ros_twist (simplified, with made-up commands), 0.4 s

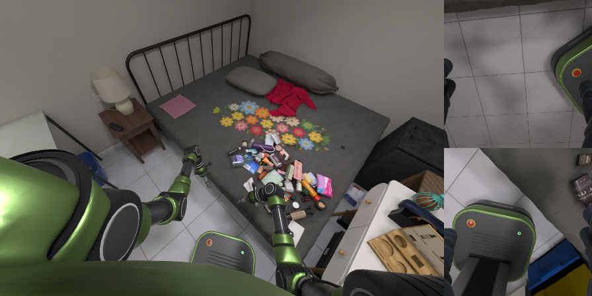R 398 -86 242, 7 4 -100, 30 -95 -2, 126, tips 0 -75 146, 12 74 147, -12 74 147. L 482 247 239, 5 0 -100, -69 -73 -3, 126, tips 0 75 145, 12 -74 147, -12 -74 147. Base. Camera 102 18 1193, 55 14 -82, 25 -97 0

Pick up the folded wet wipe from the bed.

right_twist: {linear: {x: -0.039, y: -0.215, z: 0.059}, angular: {x: 0.19, y: -0.19, z: -0.38}}
right_gripper: {position: 0.126}
right_thumb: {thumb_x: 0.000, thumb_y: 0.000, thumb_z: 0.000}
right_index: {index_x: 0.000, index_y: 0.000, index_z: 0.000}
right_middle: {middle_x: 0.000, middle_y: 0.000, middle_z: 0.000}
left_twist: {linear: {x: 0.002, y: 0.001, z: -0.002}, angular: {x: 0.00, y: 0.00, z: 0.00}}
left_gripper: {position: 0.126}
left_thumb: {thumb_x: 0.000, thumb_y: 0.000, thumb_z: 0.000}
left_index: {index_x: 0.000, index_y: 0.000, index_z: 0.000}
left_middle: {middle_x: 0.000, middle_y: 0.000, middle_z: 0.000}
cmd_vel: {linear: {x: 0.003, y: 0.000}, angular: {z: 0.004}}
